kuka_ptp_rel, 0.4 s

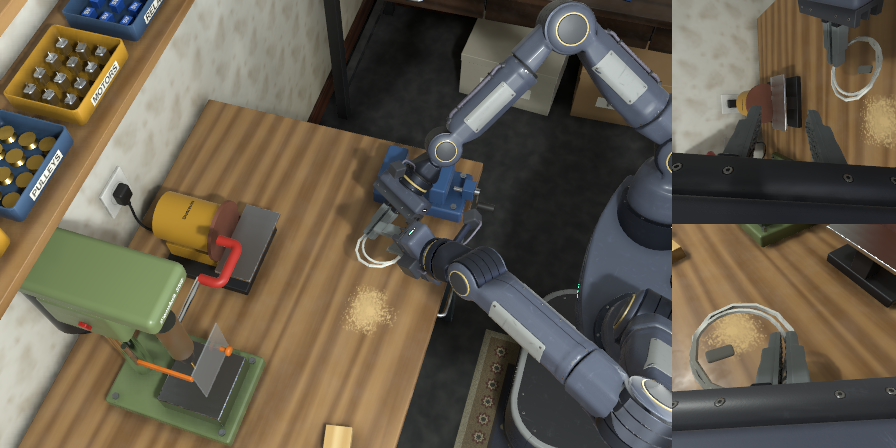R joints -3 54 26 88 0 6 127, 603 106 110, 45 69 -56, 85 -52 4, 4. L joints 74 29 93 112 117 -25 -66, 536 197 269, 76 -37 -53, -53 12 -84, 44. Torso joints 449. Camera 312 827 1444, 24 -46 -86, -94 -33 -8

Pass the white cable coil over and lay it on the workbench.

R: PTP_REL {A1 -19.38, A2 2.50, A3 -19.72, A4 11.52, A5 7.80, A6 -26.28, A7 4.75}
R: GRIP(0.0)
L: PTP_REL {A1 -0.17, A2 -0.07, A3 -0.35, A4 0.11, A5 -0.18, A6 0.26, A7 0.17}
SET_torso({t1 1.2})
